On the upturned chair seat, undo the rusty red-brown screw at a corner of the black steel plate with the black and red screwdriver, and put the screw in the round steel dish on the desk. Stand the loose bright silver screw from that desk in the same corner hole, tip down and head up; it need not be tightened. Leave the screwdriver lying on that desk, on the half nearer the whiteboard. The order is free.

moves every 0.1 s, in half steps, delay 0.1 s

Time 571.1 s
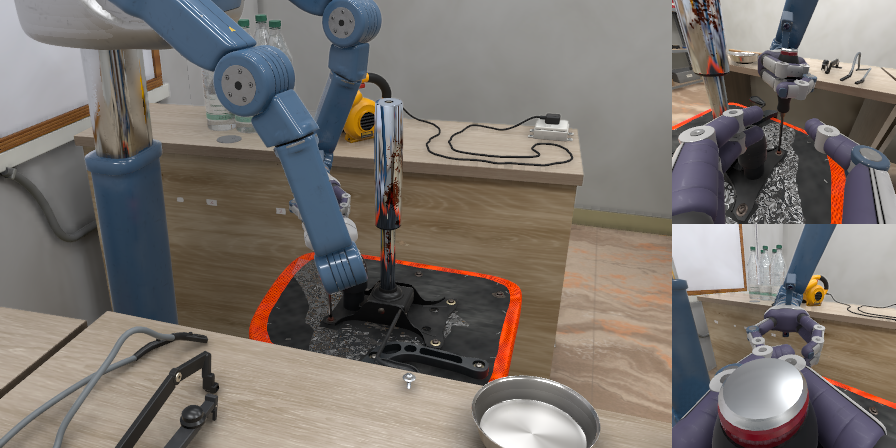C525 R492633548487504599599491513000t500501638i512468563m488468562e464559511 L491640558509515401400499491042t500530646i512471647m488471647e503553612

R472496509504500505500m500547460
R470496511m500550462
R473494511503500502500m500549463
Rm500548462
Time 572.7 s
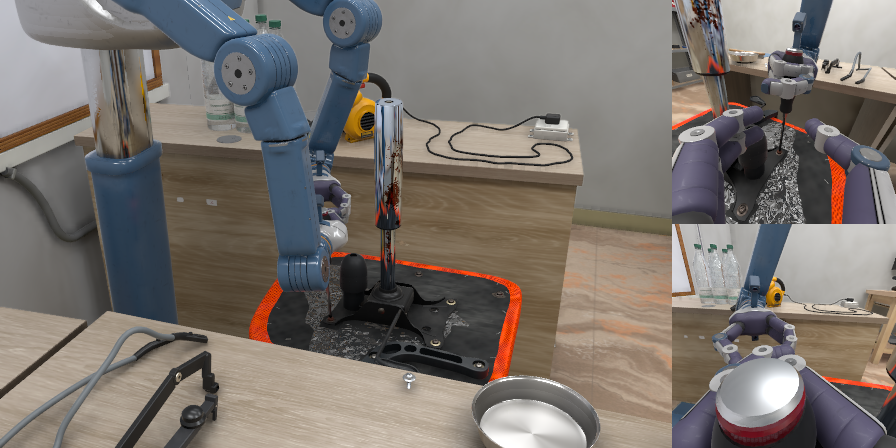C525 R498633548527501596596491474000t500501638i512468563m488468562e465553506 L491640558509515401400499491042t500530646i512471647m488471647e503553612

R507500493504526505500m500549463
Rt500507497m500548462
Rm500550463
Rm500550462
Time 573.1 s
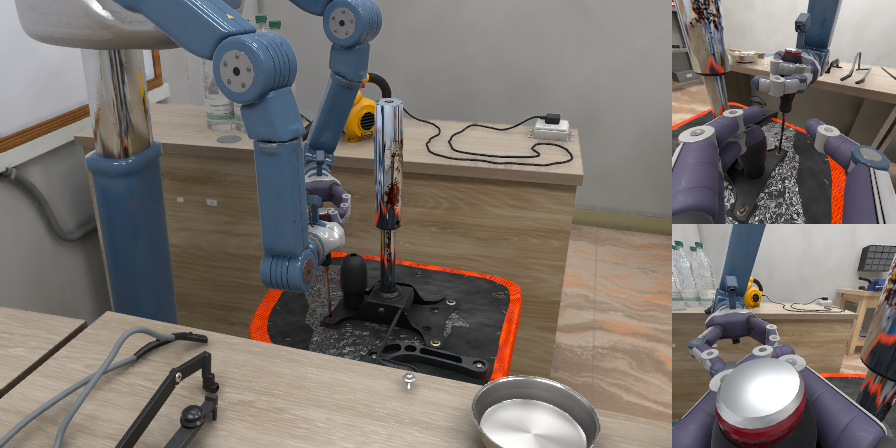C525 R500633547537500593593492463000t500502638i512468563m488468562e465553505 L491640558509515401400499491042t500530646i512471647m488471647e503553612

Rm500549463
Rm500547460 L496500495
Rm500550463 L498504489498500499500
Rm500549463 L499508477498502499500
Rm500548462 L498512467497504498500
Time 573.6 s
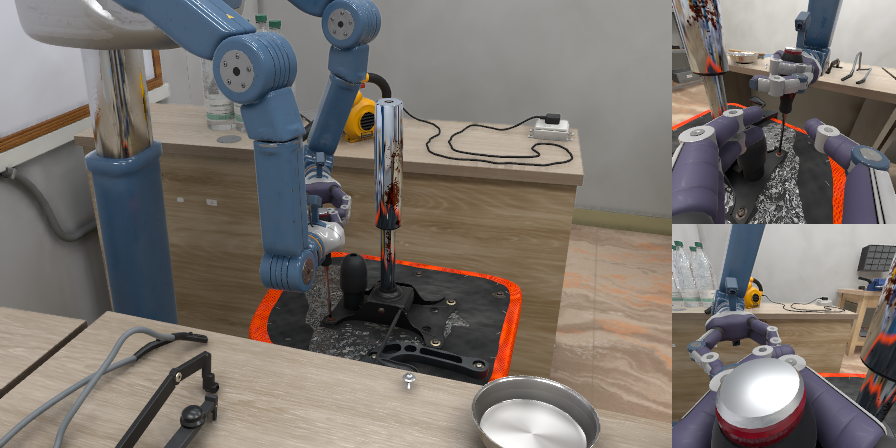C525 R500633547537500593593492463000t500502638i512468563m488468562e465553505 L492641556508514401400500491042t500530646i512471647m488471647e502554611

Rm500550463 L498514457496504499500
Rm500550462 L500516451496502499500t500498500i500502500m500502500
Rm500549463 L501516452498502499500t500496499i500503499m500503499
Rm500547460 L499512456498502499500t500498500i500502500m500502500
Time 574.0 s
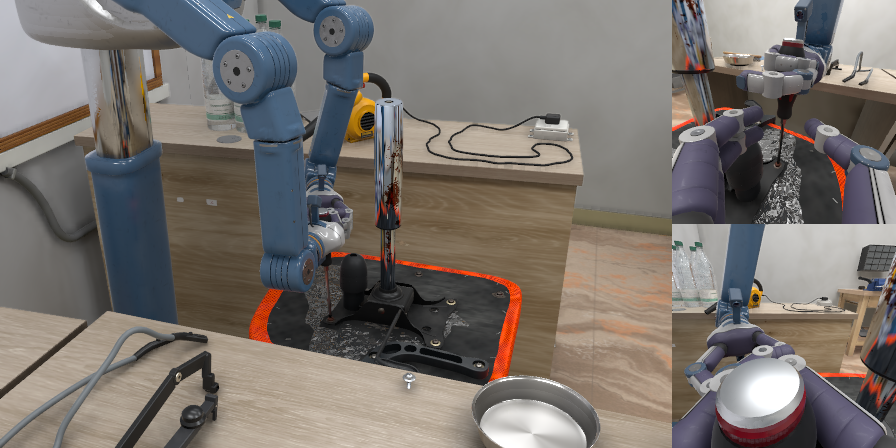C525 R500633547537500593593492463000t500502638i512468563m488468562e465553505 L492644548506511401400500493041t500529646i512472647m488472647e498557609

Rm500550463 L498508460
Rm500549463 L498504464
Rm500548462 L498502467500500500500
Rm500550463 L498500467
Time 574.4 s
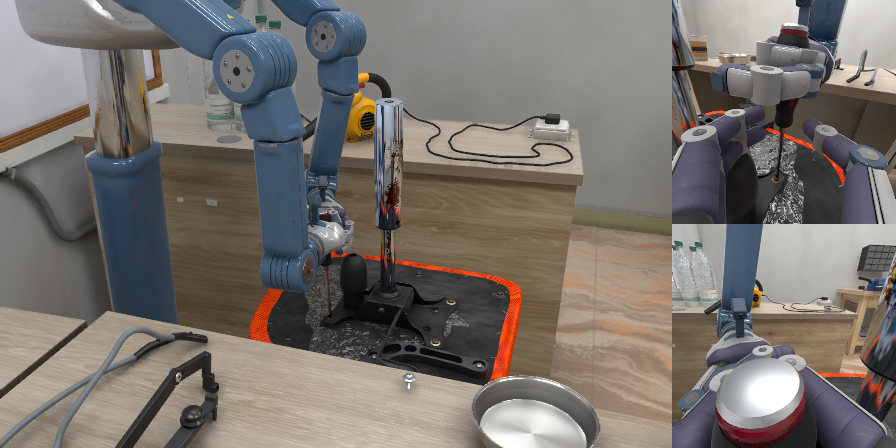C525 R500633547537500593593492463000t500502638i512468563m488468562e465553505 L492646538506510401400500494038t500528646i512473647m488473647e494559605

Rm500550462 L499498470
Rm500549463 L499498473
Rm500547460 L499498480
Rm500550463 L496498488
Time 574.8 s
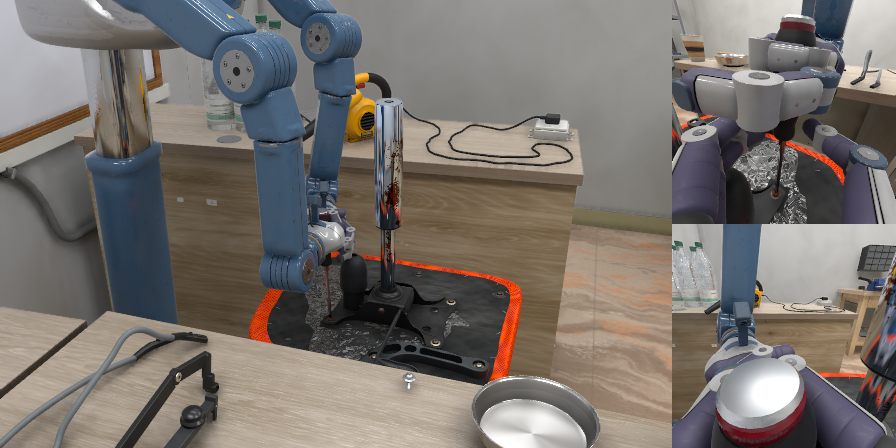C525 R500633547537500593593492463000t500502638i512468563m488468562e465553505 L493646533506510401400500494038t500528646i512473647m488473647e492560603

Rm500549463
Rm500548462
Rm500550463 L497498501
Rm500550462
Rm500549463
Rm500547460
Rm500550463
Rm500549463 L494496501
Rm500548462 L493494503
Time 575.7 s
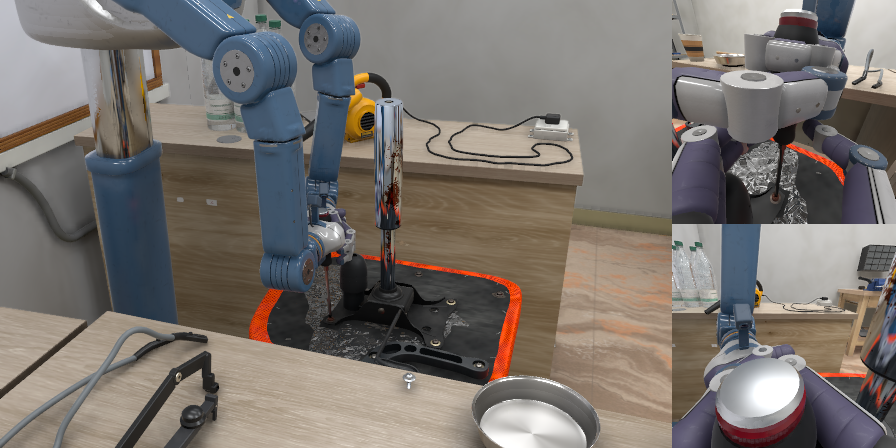C525 R500633547537500593593492463000t500502638i512468563m488468562e465553505 L493646532506510401400500494038t500528646i512473647m488473647e491560603

Rm500550463 L493494503
Rm500550462
Rm500549463
Rm500547460
R494500501503504502500m500550463
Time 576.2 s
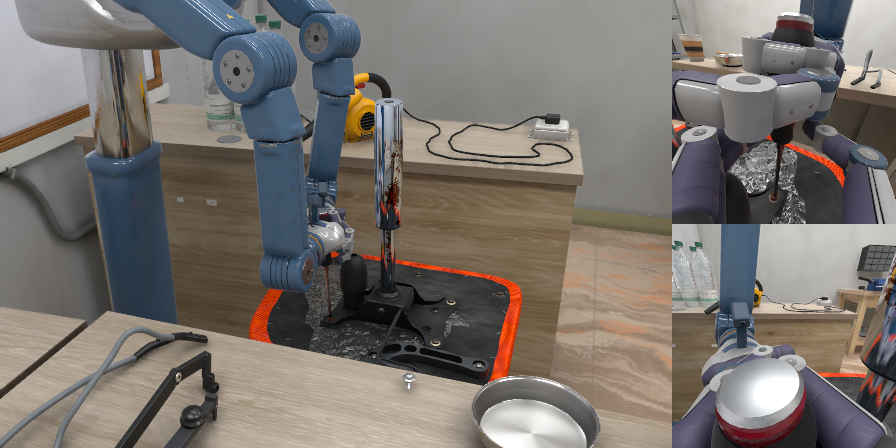C525 R500633547537500593593492463000t500502638i512468563m488468562e465553505 L492646532506510401400500494038t500528646i512473647m488473647e491560603

R499500497503514502500m500549463
R505500496503524502500m500548462
R507500493503528502500m500550463
R507500493503526502500m500550462
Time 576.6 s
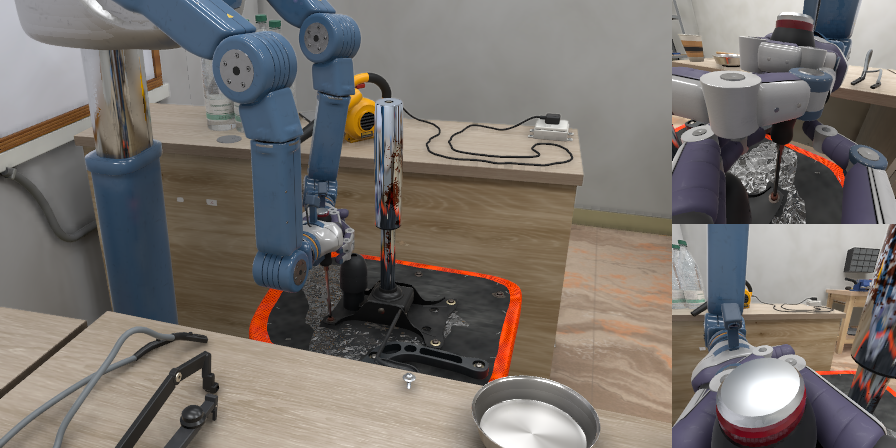C525 R502633546546499589588492454000t500502638i512468563m488468562e465552505 L492646532506510401400500494038t500528646i512473647m488473647e491560603

R502500497503518502500m500549463
Rm500547460
R494500501m500550463
Rm500549463
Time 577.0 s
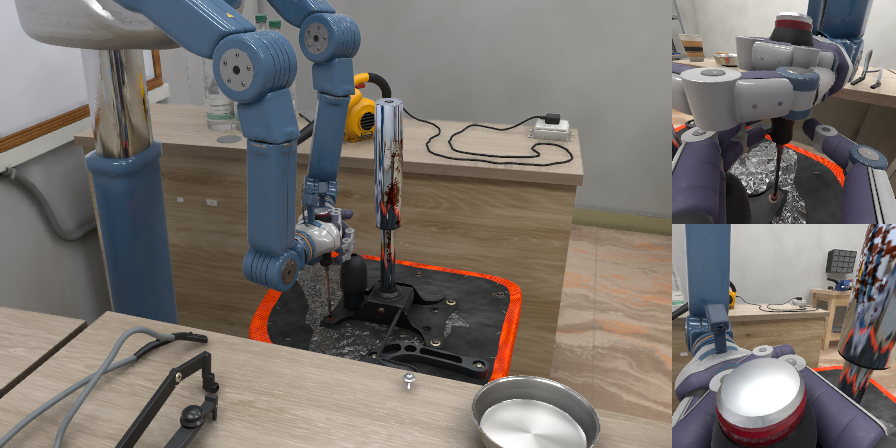C525 R503633545554499584584492446000t500502638i512468563m488468562e465552505 L492646532506510401400500494038t500528646i512473647m488473647e491560603

Rm500548462
Rm500550463 Lt500498500i500501500m500501500
Rm500550462 L497496501500498500500t500493498i500505499m500505499
Rm500549463 L497498501500494500500t500498500i500501500m500501500
Rm500547460 L497498501500490500500t500492498i500506499m500506499
Rm500550463 L496498499500488500500t500500501i500501500m500501500
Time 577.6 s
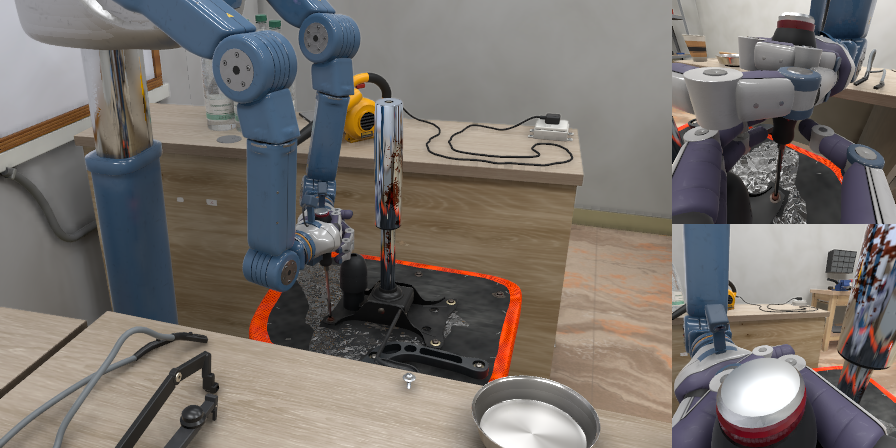C525 R503633545554499584584492446000t500502638i512468563m488468562e465552505 L493646532510510401400500490030t500523645i512476646m488476646e491560602

Rm500549463 L497498498500490500500t500495499i500505499m500505499
Rm500548462 L496498499500492500500t500503501i500499501m500499501
Rm500550463 L497498501i500499500
Rm500550462
